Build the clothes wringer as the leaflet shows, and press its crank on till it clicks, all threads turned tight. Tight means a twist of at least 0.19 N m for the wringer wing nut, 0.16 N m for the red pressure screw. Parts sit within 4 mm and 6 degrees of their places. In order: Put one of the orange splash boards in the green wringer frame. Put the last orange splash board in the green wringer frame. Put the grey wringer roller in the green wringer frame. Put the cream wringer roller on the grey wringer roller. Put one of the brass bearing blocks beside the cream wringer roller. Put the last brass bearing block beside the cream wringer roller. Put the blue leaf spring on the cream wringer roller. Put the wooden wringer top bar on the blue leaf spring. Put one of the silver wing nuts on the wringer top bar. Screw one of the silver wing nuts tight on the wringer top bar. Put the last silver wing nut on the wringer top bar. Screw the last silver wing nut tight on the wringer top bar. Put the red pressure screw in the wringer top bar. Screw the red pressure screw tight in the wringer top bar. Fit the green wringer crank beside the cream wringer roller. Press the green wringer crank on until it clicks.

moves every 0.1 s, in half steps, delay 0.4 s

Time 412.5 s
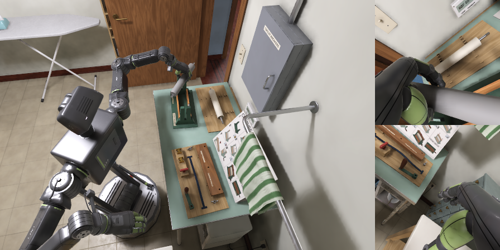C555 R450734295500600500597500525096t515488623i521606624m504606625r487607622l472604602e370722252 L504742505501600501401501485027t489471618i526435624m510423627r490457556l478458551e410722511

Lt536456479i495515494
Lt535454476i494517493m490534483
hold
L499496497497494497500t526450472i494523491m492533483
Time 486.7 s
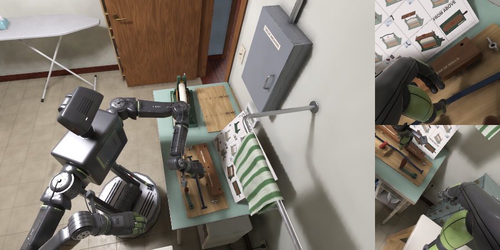C555 R450735294500600500597500525096t515488623i521606624m504606625r487607622l472604602e370722252 L522789365505600500402505478020t515470624i524435625m506435625r490460566l479461559e500733436

L499524502
L497508501500500500500
hold
hold
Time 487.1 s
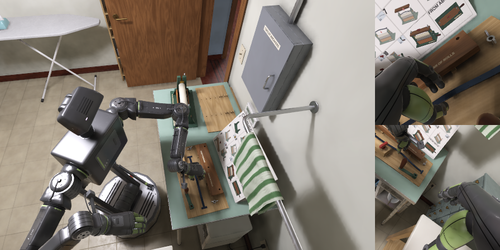C555 R450735294500600500597500525096t515488623i521606624m504606625r487607622l472604602e370722252 L522796365505600501402505478023t515472624i524434625m506434625r490460566l478461560e500737435

hold
hold
hold
L499500502
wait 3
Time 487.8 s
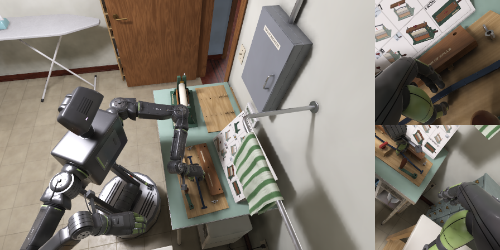C555 R450735294500600500597500525096t515488623i521606624m504606625r487607622l472604602e370722252 L522799365505600501403505478023t515472624i524434625m506434625r490460566l478461560e500738435

L500500500
Lt500495500i500505500m500505500
L500502500
Li500506500m500505500
L499502502t500496500i500506500m500505500
Lt500496500i500506500m500505500
Lt500496500i500501499m500505500
Lt500499500i500502499m500501500
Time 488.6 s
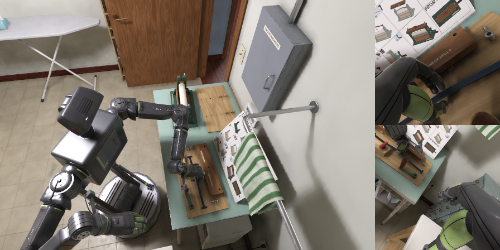C555 R450735294500600500597500525096t515488623i521606624m504606625r487607622l472604602e370722252 L522799364505600501403505478018t515470624i524437626m506437625r490460566l478461560e500738434

Lt501494498i499504498m500502498r500500499l500500499
Lt501488496i499507498m500505497r500500497l501500497
Lt501486495i498508498m499506497
Lr500500497l501499497
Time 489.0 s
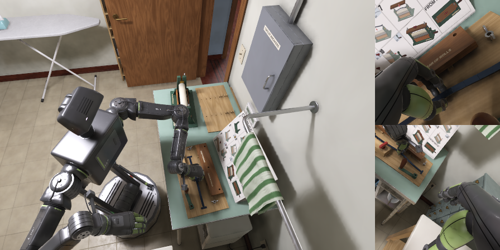C555 R450735294500600500597500525096t515488623i521606624m504606625r487607622l472604602e370722252 L523799364505600501403505478009t515466625i524442626m506442626r490460566l478461560e500738434

Li498508497m499506497r500500497l501500497
Lr500500497l500500498
Li499508497r500500497l500500498
hold
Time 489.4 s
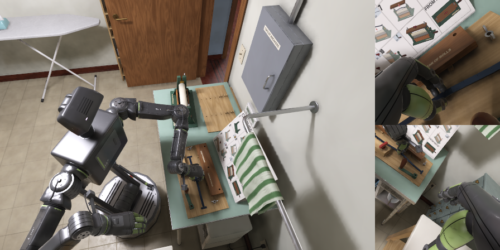C555 R450735294500600500597500525096t515488623i521606624m504606625r487607622l472604602e370722252 L523799364505600501403505478007t515465624i524443626m506443625r490460563l479461557e500738434

L499496502r500499497l500499498
L499476502e503480499
L498452504
L501432513t502486496r500499499l500499498
L505422528
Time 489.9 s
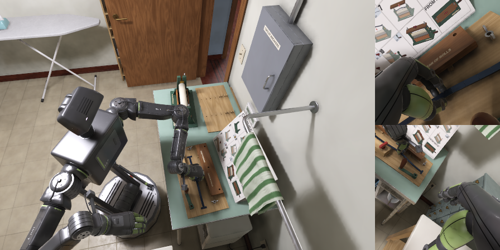C555 R450735294500600500597500525096t515488623i521606624m504606625r487607622l472604602e370722252 L523799364505600501403505478007t515465624i524443625m506443625r490460559l479460554e500738434

L514424560
L521432589500502500500r499499499e489458593
L522438607500504500500e477460610
L519438608e467464612
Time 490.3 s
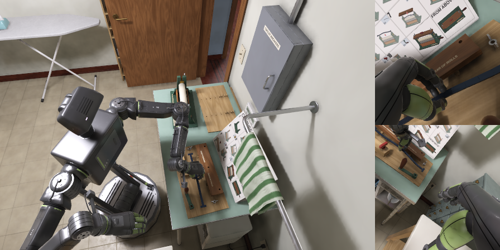C555 R450735294500600500597500525096t515488623i521606624m504606625r487607622l472604602e370722252 L523790365505600501403505478007t514465624i524444625m506443625r490459557l478459552e500733436

L517440607499502502500
L515438608500504500500
L510436609500504500500
L507438607
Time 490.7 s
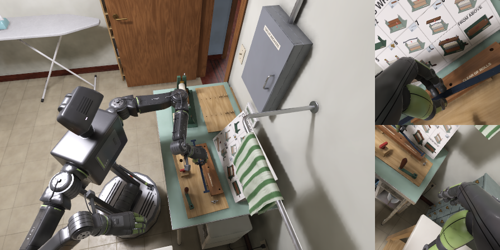C555 R450735294500600500597500525096t515488623i521606624m504606625r487607622l472604602e370721252 L527774382505600501402506480007t515465624i524444625m506443625r490458556l478459551e498725454

L502436607500502500500
L498438606500504500500
L496448611502504501500
L491460618502504501500
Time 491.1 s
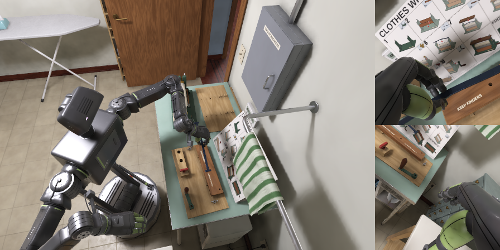C555 R450735294500600500597500525096t515488623i521606624m504606625r487607622l472604602e370722252 L531761405505600500402505482007t515465624i524444625m506443625r490458556l478459551e488720476

L483476621500504500500
L479486621500504500500
L472492621501504498500
L468492621
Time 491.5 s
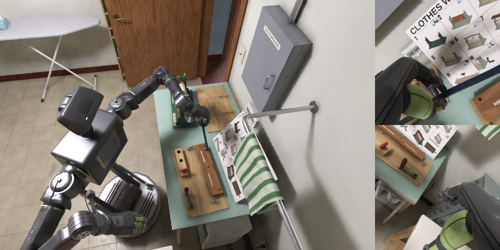C555 R450735294500600500597500525096t515488623i521606624m504606625r487607622l472604602e370722252 L531748428505600500401505485007t515465624i524444625m506443625r490458556l478459551e473720493

L461492618500504500500e405528529
L454492613e411534521
L448492613502504501500e413536515
L446492607502506501500e418530509
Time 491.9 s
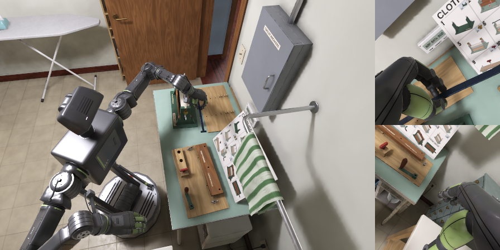C555 R450735294500600500597500525096t515488623i521606624m504606625r487607622l472604602e370722252 L527744455505600500401505488007t515465624i524444625m506443625r490458556l478459551e452724506

L442498599e429530503
L444502585500504500500
L456518564
L472532540
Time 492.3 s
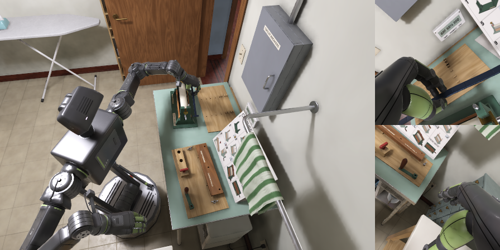C555 R450734294500600500597500525096t515488623i521606624m504606625r487607622l472604602e370722252 L519742477506600500401506490007t515465624i524444625m506443625r490458556l478459551e432731511

L488528519
hold
hold
hold
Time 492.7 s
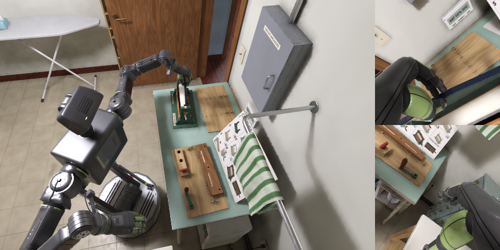C555 R449734295500600500597500525096t515488623i521606624m504606625r487607622l472604602e370722252 L507743499506600500400506493007t515465624i524444625m506443625r490458556l478459551e417737511

hold
hold
hold
L502502496
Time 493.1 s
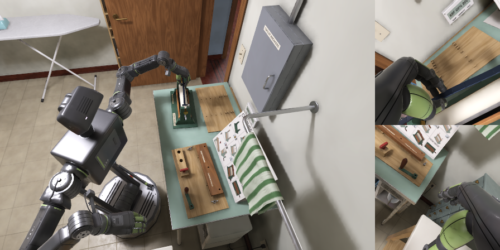C555 R450734294500600500597500525096t515488623i521606624m504606625r487607622l472604602e370722252 L505746501505600500400505493007t515465624i524444625m506443625r490458556l478459551e414738511

hold
hold
hold
L500514500499496502500t502485495m500505499r500499500
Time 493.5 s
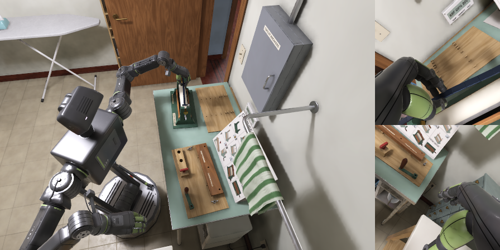C555 R450734294500600500597500525096t515488623i521606624m504606625r487607622l472604602e370722252 L505746501505600500400505493007t515465624i524444625m506443625r490458556l478459551e414738511

L502528501496492505500
L502534501
L500532500m500506497
L498520499
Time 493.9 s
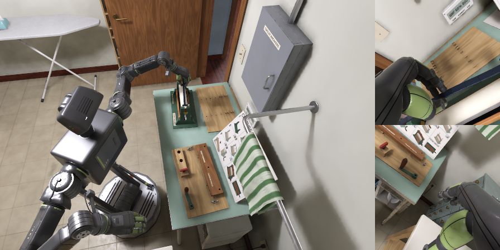C555 R449735294500600500597500525096t515488623i521606624m504606625r487607622l472604602e370722252 L505746501505600500400505493007t515465624i524444625m506443625r490458556l478459551e414738511

hold
hold
L501500498502498496500
L501500498502496494500
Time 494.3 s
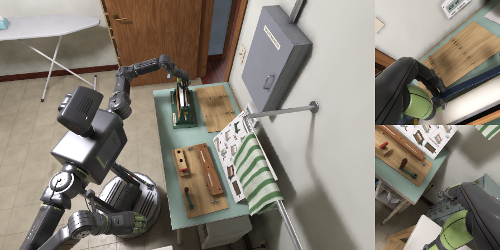C555 R450735295500600500597500525096t515488623i521606624m504606625r487607622l472604602e370722252 L506752501503600498401503490007t514465624i524444625m506442626r490457556l478459551e412738511

hold
L498500499501498498500
hold
hold
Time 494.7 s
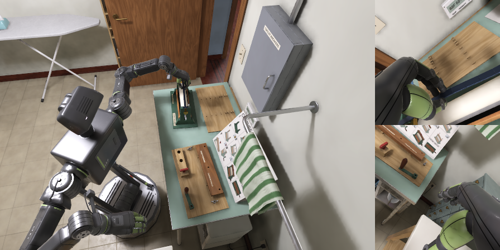C555 R450735295500600500597500525096t515488623i521606624m504606625r487607622l472604602e370722252 L506753501505600499401505489007t514465624i524444625m506442625r490457556l478459551e411738510

L501508498504500500500e503506499
L501514498509500499500
L501518498508500501500
L498520499
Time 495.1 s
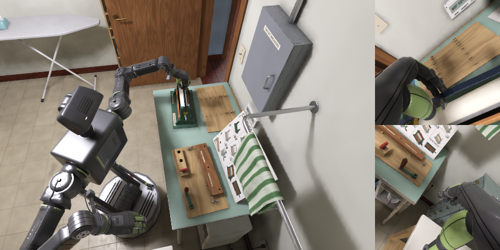C555 R449735294500600500597500525096t515488623i521606624m504606625r487607622l472604602e370722252 L506753501506600500401506487007t514465624i524444625m506442625r490457556l478459551e411739510

L498522499
L498526499
L501528498
L501526498
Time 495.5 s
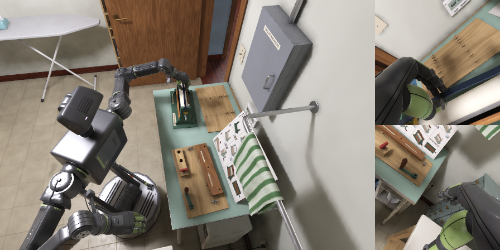C555 R450734294500600500597500525096t515488623i521606624m504606625r487607622l472604602e370722252 L506755501506600504401507488007t514465624i524444625m506442625r490457556l478459551e410739510

L500516500
L500506500
hold
Lt503485495i498507498m500507497
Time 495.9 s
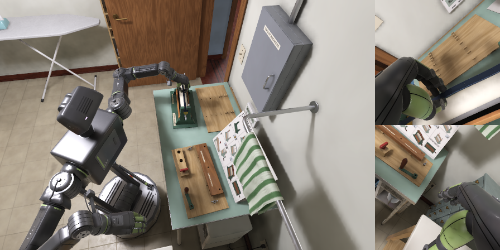C555 R449735294500600500597500525096t515488623i521606624m504606625r487607622l472604602e370722252 L506761501506600504401506488007t514465624i524444625m506442625r490457556l478459551e408740510

Lt503489496i499505498m500505497
Lt501496499i500502499m500502499
Lt499501500i500499500m499499500
Lt499503500i500497500m499497500
Lt500505500i500495500m500495500
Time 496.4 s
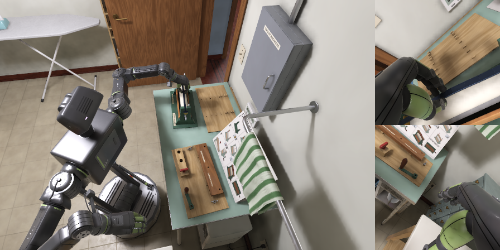C555 R449735294500600500597500525096t515488623i521606624m504606625r487607622l472604602e370722252 L506762501506600504401506488007t515465624i524444625m507443625r490457556l478459551e408740510

Lt500506500i500493500m500494500r500501502l500500503
Lt501503500i500495500m500496500r500502506l500501503
Lr500501504l501502506
Lt500499500l500501503
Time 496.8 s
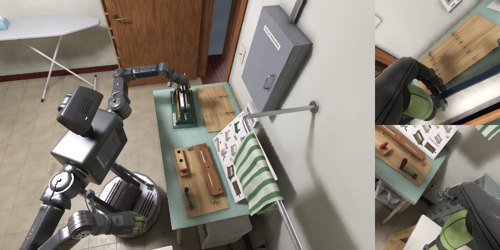C555 R449735294500600500597500525096t515488623i521606624m504606625r487607622l472604602e370722252 L506762501506600504401506488010t515467624i524442626m506441626r490457556l478459551e408740510

Lt500499500r500500502l500500502
Ll500500502
Lr500500502
Lr500500502
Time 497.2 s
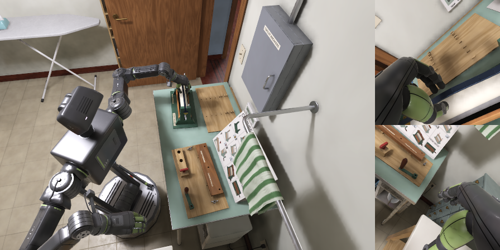C555 R449735294500600500597500525096t515488623i521606624m504606625r487607622l472604602e370722252 L506762501506600504401506488021t515472624i524436625m506435625r490459561l478460554e408740510

L501498498t500506500i500494500m500494500r500500502l501500501
L501474492t500518500i500482500m500482500l501500501
L506450481500498500500t500529500i500472500m500472500r500500501e525492507
L514448452t500524500i500477500m500477500r500501501l500501501e544488508
L525456421499498502500e563478510
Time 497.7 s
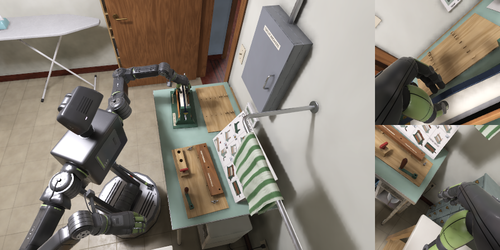C555 R449735294500600500597500525096t515488623i521606624m504606625r487607622l472604602e370722252 L506762501506600504401506488021t515471624i524435625m506435625r490459564l478460558e408740510

L532462399r500501501e577470509
L534468390497498501500e591464502
L535476387497498501500m500499500e597464496
L535490387498496504500
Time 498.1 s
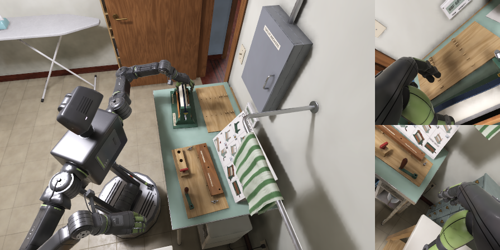C555 R449734295500600500597500525096t515488623i521606624m504606625r487607622l472604602e370722252 L508753494506600504401506487076t515499625i524407626m506407626r490459565l479461559e413738511

L534512389
L533536392497498501500
L532550394497498501500
L531554396
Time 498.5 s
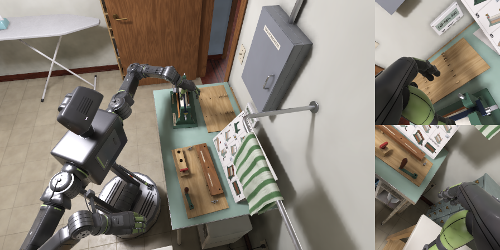C555 R449735294500600500597500525096t515488623i521606624m504606625r487607622l472604602e370722252 L515747470504600503401505485081t515501625i524405626m506405626r490460566l478461560e432731511

L531556396497498501500
L531556396497496501500e592484443
L531556396
L531554396500498500500
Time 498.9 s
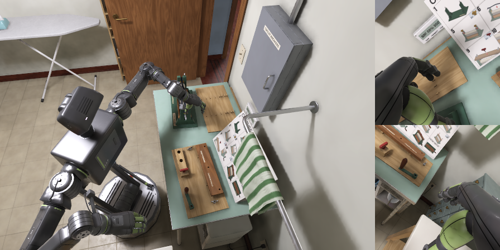C555 R450734294500600500597500525096t515488623i521606624m504606625r487607622l472604602e370722252 L522754447503600502402503483081t515501625i524405626m506405626r490460566l478461560e452724506

L530556398497498501500
L530556398497498501500
L530554398
L529554397498498499500
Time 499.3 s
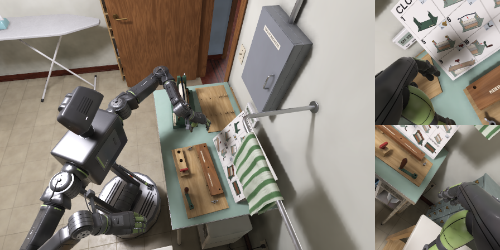C555 R450735294500600500597500525096t515488623i521606624m504606625r487607622l472604602e370722252 L528766424502600502402502481081t515501625i524405626m506405626r490460566l478461560e473721493

L527550405e548514407
L524546417497498501500
L520538432
L514532447
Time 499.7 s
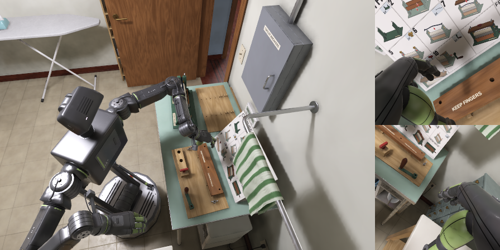C555 R450735294500600500597500525096t515488623i521606624m504606625r487607622l472604602e370722252 L535778401500600501402501480081t515501625i524405626m506405626r490460566l478461560e489724474

L508518471
hold
hold
L498500504500498500500
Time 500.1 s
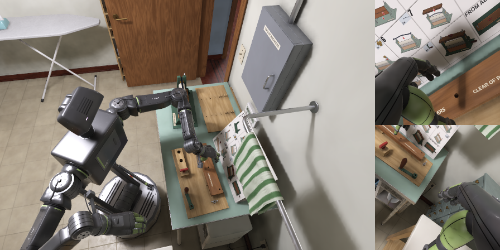C555 R450735294500600500597500525096t515488623i521606624m504606625r487607622l472604602e370722252 L540787384499600500402499478081t515501625i524405626m506405626r490460566l478461560e497728455

hold
hold
L497502501
hold
